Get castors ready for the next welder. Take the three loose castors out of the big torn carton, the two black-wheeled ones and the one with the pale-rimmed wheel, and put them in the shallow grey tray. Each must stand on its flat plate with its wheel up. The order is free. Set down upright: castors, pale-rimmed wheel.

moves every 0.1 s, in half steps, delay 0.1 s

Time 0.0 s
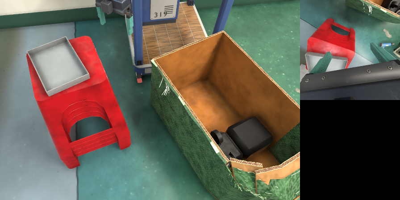C557 R470658427502600492586494450110e453489489

hold
R506502497500504500500
R514504494499510499500
R530510490500520497500
R544516487499530496500
R557522483500538494500
R564524482499542493500
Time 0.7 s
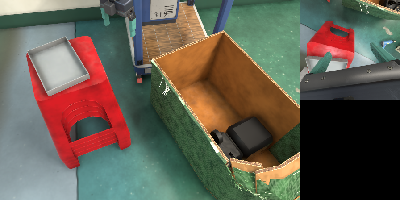C557 R474659426503600491581493442110e457489486

R567526479499544493500
R567526479499546493500
R568528478499546493500
R567526479499546493497
R568526478499546493500
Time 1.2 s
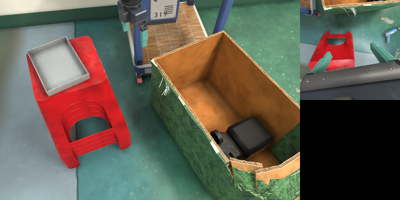C557 R488665422505599489557488419110e472490473

R567526479499546493500
R568526478499546493500
R568526478499546493500
R568526478499546493500
R567528479500546492500
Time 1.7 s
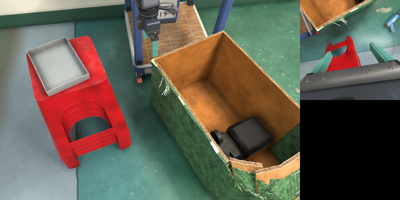C557 R503671417506599486525485404107e489493462

R567528479500546492500
R567530479500546492500
R567530479499546493500
R567532479499546493497
R568530478500546492500
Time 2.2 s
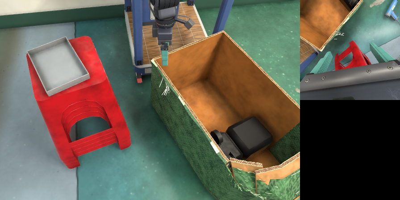C557 R516676413507599484493485401107e505498454

R568532478500546492500
R567532479499546490500
R567534479499546490500
R567534479499546490500
R569534479500546489500
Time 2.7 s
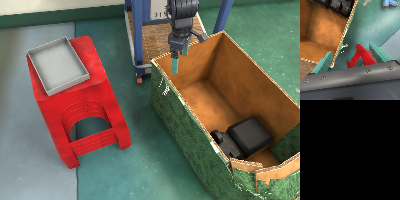C557 R530683408507598481459486410104e519505448

R569536479500544489497
R567538479500544489500
R568538478500544489500
R567538479500546489500
R568538478500546489500
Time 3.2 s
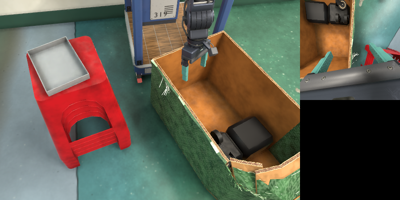C557 R546692403508597479427491432104e530513443

R567540479500546489500
R568540478500546489500
R567542479500544489500
R567542479500544489500
R564544479499544487497
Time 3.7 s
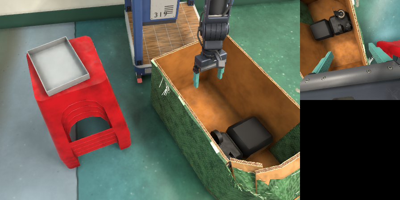C557 R561701399509597476408499461101e542522439

R561548479500544486500
R561550479500546486500
R557554480500546486500e523560477
R557556480499544487500e521564479
R551564480499544487500e516570476
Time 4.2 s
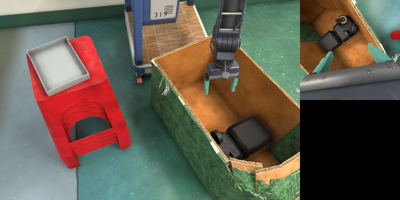C557 R574711394510596473401508494098e550534435

R548566480501544487500e513574476
R543572480500544486500e507580476
R540576480500544486497e500584475
R534584483500544486500e490592473
R528588483500546486500
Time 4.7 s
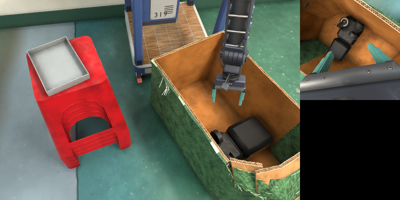C557 R585726390509595470405518527098e553550430

R524596485500546486500
R518602485500544486500
R511612486500544483500
R501622487500542483497
R494626489499542484500
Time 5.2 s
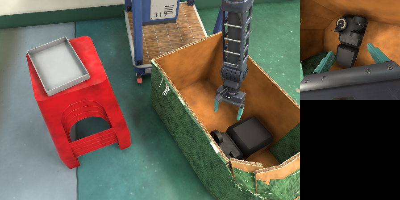C557 R590747387509594468422527557095e549573425

R490624490500538486500
R489606491500532489500
R489584494499524490500e455598503
R494550497499514493500e466564503
R496526499e473534501
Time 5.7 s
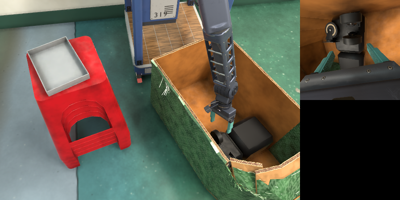C557 R588772384509594466443533575092e539601424

Re490512501
hold
hold
R497508497500506500500
R496518493500512500500
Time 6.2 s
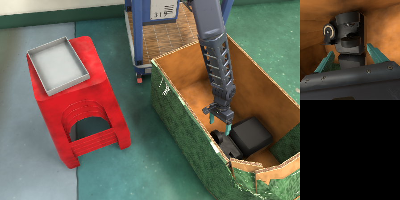C557 R588775384510593465446534577092e536606424

R494538486500518500500
R496554482499518501500
R499566479
R502566476500506500500
R502560476500502500500
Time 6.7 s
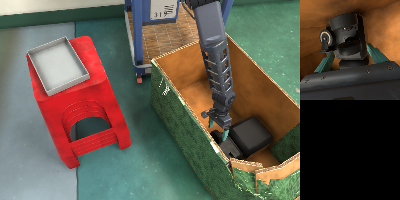C557 R587785381506593464454534582092e540614426

R503550480e520552517
R503530489
hold
R501502499
hold
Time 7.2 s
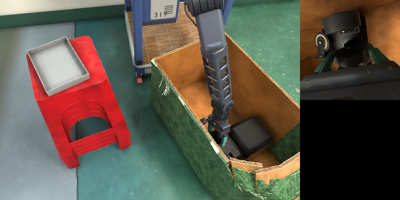C557 R588793377505593464455534582092e544624429

hold
R500500500500500500466
hold
hold
hold
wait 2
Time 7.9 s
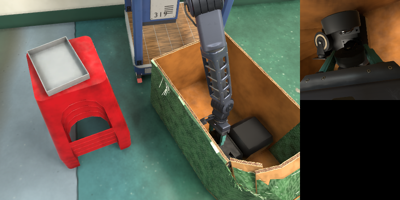C557 R587794378505593464455534582073e544624429

R500498500
hold
R503490497
R506474492
R513446485
R516416482
R517388486501496501500
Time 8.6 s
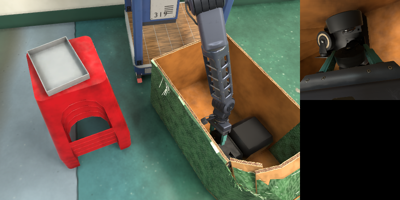C557 R588791377505593464455534582073e544621428

R513372501504492501500
R510364513506488503500e502358482
R506362520506486503500e500356489
R503364523504486504500e506356494
R500364525504484504500
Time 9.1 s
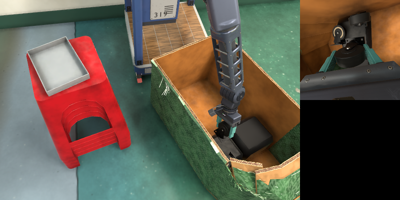C557 R591764377506594466450532580073e545594424

R493364527504484504500
R483364528507482504500
R470368530507480504500
R456372529507478507500
R438380531506476509500e511364537
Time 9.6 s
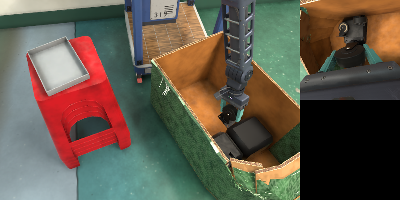C557 R589735382508595470439528574073e547562426

R425388532507474510500e508372540
R408402532507472510500e496386538
R397414532507472510500
R385428532507472510500
R378438533507472510500
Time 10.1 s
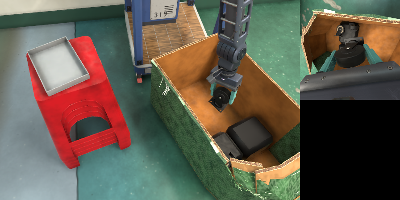C557 R575713388507597475426522563073e546536434

R373448531507470510500
R370454530507472510500
R368460529504472510500
R368462529504472510500
R368460529504472510500
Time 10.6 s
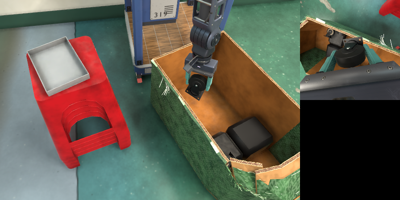C557 R549701395505598481412513547073e534522438

R371460529507472510500
R370460528506472511500
R368462529504472510500
R368460526503474511500
R368460529503474508500
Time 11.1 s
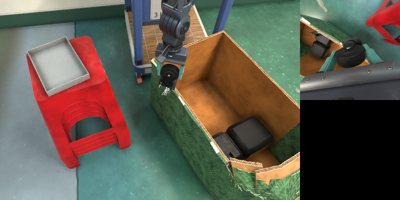C557 R517692401501599485403504525073e520513442

R371460526501474510500
R367460528501474510500
R370460528500474511500
R368460526500474511500
R368460526500474511500
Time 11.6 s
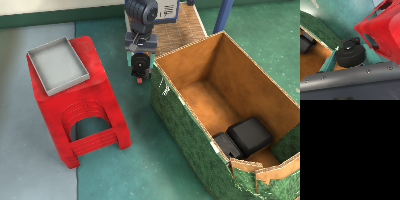C557 R489684407496599486400497505073e503505449

R370460525499474510500
R370460528499476510500
R368460526499476510500
R370458528499476510500
R368460526499474510500
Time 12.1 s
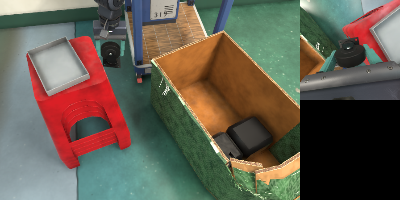C557 R461675413492598484402489486073e485499458

R368458526499474510500
R370460525499474510500e428482555
R370464525499476510500
R368470526499476510500
R367482528499476510500
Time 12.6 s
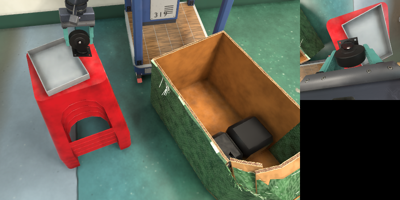C557 R432667418488597481407482468073e468495470

R367498528497478508500
R373520528497480508500
R381538528496484507500
R402546524497486506500
R428542518
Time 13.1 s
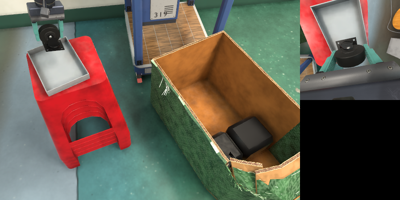C557 R404668424485596478415476453073e448499481

R455530511499494501500
hold
hold
hold
hold
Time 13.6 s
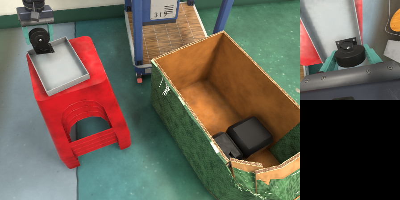C557 R394674426485596476417474450073e437506485

hold
hold
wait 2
R499514496
R494532494501498501500
R492548491
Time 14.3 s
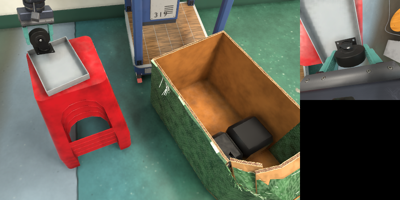C557 R394674426485596476417474450073e437506485

R487550490
R483540489
R482532487
R480520489500500500500
R482518490500500500515
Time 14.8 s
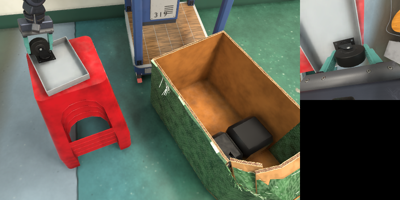C557 R390685423485596476418474449073e433515480

R487510493
hold
R500504500
hold
hold
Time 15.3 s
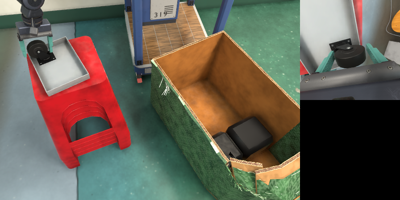C557 R388687422485596476418474449088e432518479

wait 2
R503482503
R508462509
R518430516
R535414519500504497500
R569426507499510496500
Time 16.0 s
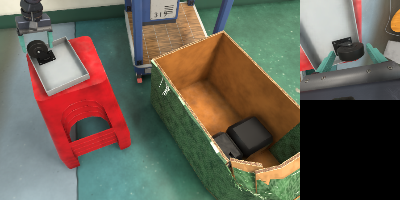C557 R390680424484596476418474449088e434513481

R602456492496516493500
R626494479494520491500
R630516472494524491500
R633528470496524490500
R633530467496524490500
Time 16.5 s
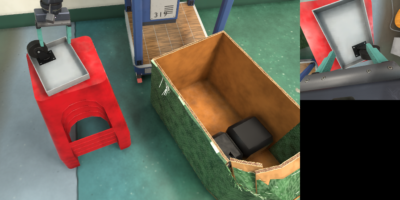C557 R413674422486596475411477462088e446502479

R633530470494524489500
R633532467493524490500
R632532468493524490500e550516451
R633530467494524491500e551518449
R630530470494524491500e551518452
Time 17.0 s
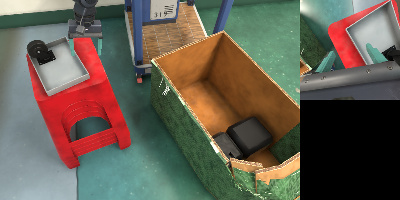C557 R439680415488596473404482478088e459504467

R632530468494524491500
R632530468494524489500
R632530468494524489500
R632528468493524490500
R632530468494524491500
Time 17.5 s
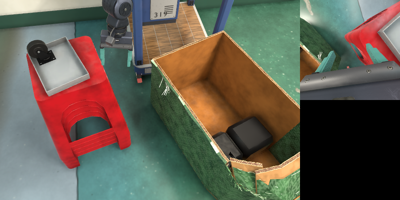C557 R470687408490595471401490498088e470509456

R632530468494524491500e555534454
R632530468494522491500
R632530468493522490500
R633530467493524490500
R632530468493524490500
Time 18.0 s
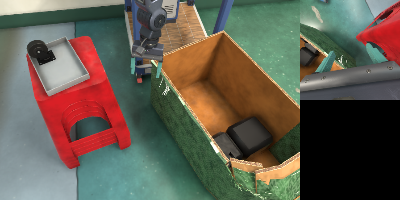C557 R499694401491594468401496516088e483516446

R632530468496524490503e561544459
R632530468496524490500e560546461
R630530467493524490500e560548464
R632530468493524490500e564550465
R629532468493524490500e564554465
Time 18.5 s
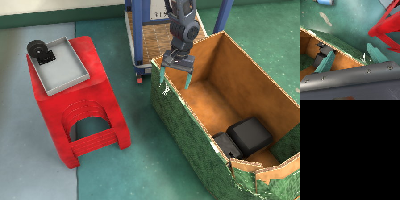C557 R525700395492594467406503533091e497526437

R629538468493524490500e561562465
R625548469493526490500e557574464
R618562468493528490500e553588462
R610574469493528487500e547602462
R598588471493528487500e540616463
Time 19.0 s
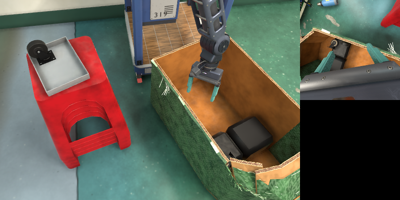C557 R555711387492593463415513552091e511540430

R586600474492528489500e534626466
R569612473492530489500e527638470
R557622478492530489500e521644476
R538628479492528489500e513646482
R526632483493526490500e507648490
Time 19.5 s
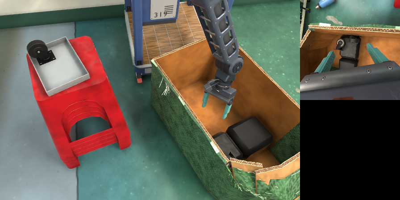C557 R570731382491591460429522567091e519567423

R513634485493524490500
R504636487493524490500
R503634489493522490500e500640508
R500624492493522490500e500632514
R500600492494518491500e499608516
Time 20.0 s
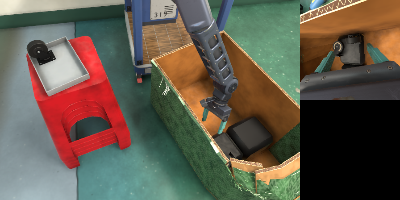C557 R574763379490590458446531578091e521598422

R499572493497512494500e501578513
R499540496497506497500
hold
hold
R500500500
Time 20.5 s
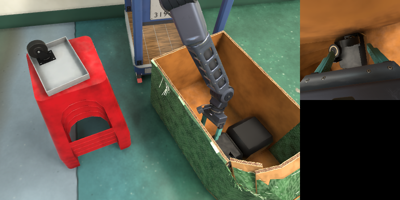C557 R574775378490589456453534581091e521614424

hold
R500502500
R497512494
R494526486
R493544476500502500500
R493556470
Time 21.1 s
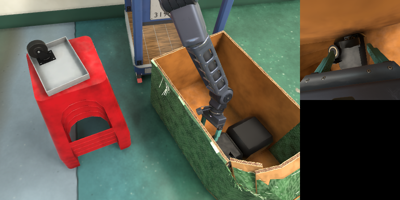C557 R574778376490589456453534581091e521616425

R492562469
R492564469
R492556472
R494546477
R496528487
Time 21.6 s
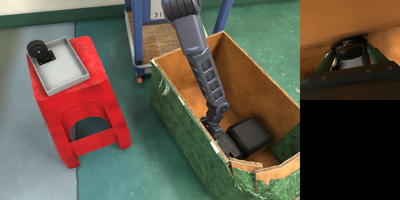C557 R572791370489589457454534582091e526628428

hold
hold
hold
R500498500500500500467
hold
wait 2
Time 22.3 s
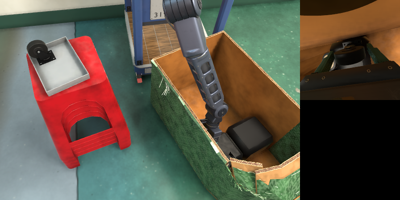C557 R572793369489589457454534582083e527632429

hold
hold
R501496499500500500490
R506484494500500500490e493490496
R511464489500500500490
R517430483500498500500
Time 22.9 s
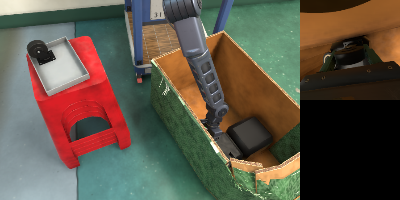C557 R572792368489589457454534582073e527632429

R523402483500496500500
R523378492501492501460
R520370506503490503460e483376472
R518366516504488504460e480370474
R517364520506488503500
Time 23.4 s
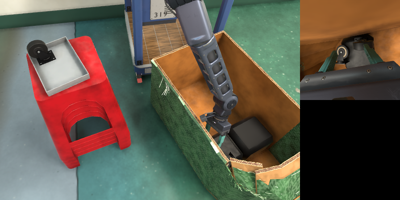C557 R576773366490589456450534580075e525613424

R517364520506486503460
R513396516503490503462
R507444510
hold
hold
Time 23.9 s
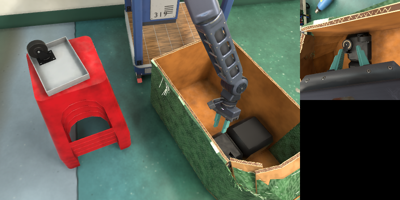C557 R579748370492590458443531576028e523589421

hold
hold
R497514506500502500514
R494534511499504499540
R487566521497508497540
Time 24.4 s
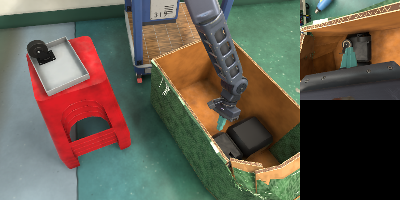C557 R579748370492590458444531577000e523589421

R483588525497510497540e491584506
R480604531497512497540e490598510
R481606532497512497540e490602513
R483588528497512497540
R487564521497508497524
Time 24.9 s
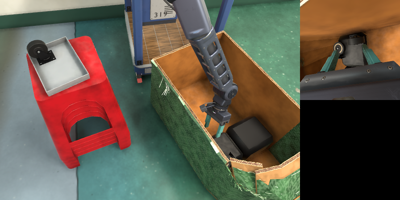C557 R575769376490590457451533580078e522606423

R493534510
hold
R500502500
hold
hold
R500512494500502500500
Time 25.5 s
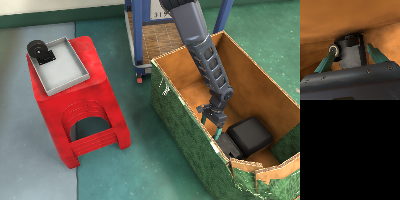C557 R574775378490589456453534581092e521614424

R499528487499504501500
R496548479
R494556475
R493560470500502500500
R490562470
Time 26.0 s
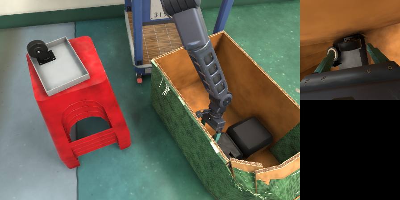C557 R574782375489589456454535582092e524620426

R492554472e510558518
R494544477
R499526487
hold
R499502499
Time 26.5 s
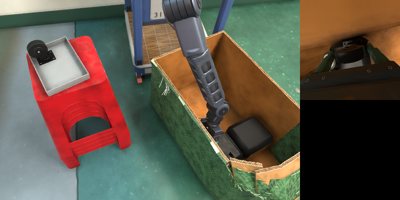C557 R572793370488589457455534583092e527632429

hold
hold
hold
R500500500500500500466
hold
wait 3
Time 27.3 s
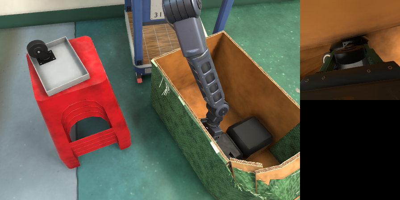C557 R572793370488589456455534582074e527632430

hold
R500496500500500500490
R504482496500500500490
R509462489500500500490
R516430482500498500500
R521402482
